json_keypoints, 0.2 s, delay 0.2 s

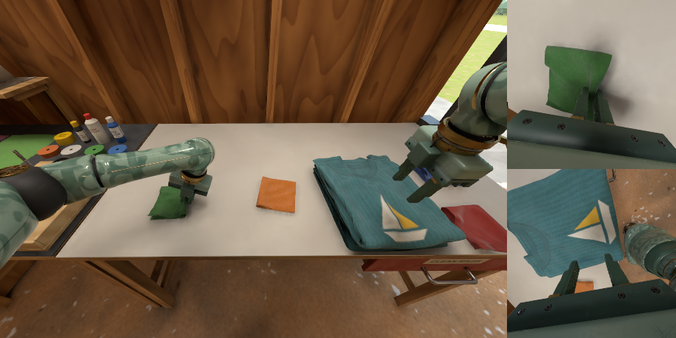R 438 -337 1013, 10 1 -100, -100 0 -10, 48. L 541 217 838, 3 38 -92, -4 -92 -38, 13. Base. Head 0 43. Camera 178 -2 1307, 73 0 -68, 0 -100 0
{"right": {"points": [426.7, -338.0, 1132.8, 472.0, -337.1, 1016.6, 404.4, -337.1, 1010.1]}, "left": {"points": [536.9, 171.3, 948.4, 540.3, 202.1, 831.3, 541.5, 232.3, 843.9]}, "base": [0.0, 0.0, 0.000], "head": [-0.001, 0.748]}

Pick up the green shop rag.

{"right": {"points": [427.5, -336.5, 1132.9, 472.7, -335.7, 1016.7, 405.1, -335.7, 1010.2]}, "left": {"points": [539.1, 176.1, 973.1, 540.7, 211.8, 857.8, 541.9, 236.3, 868.5]}, "base": [0.0, 0.2, 0.001]}
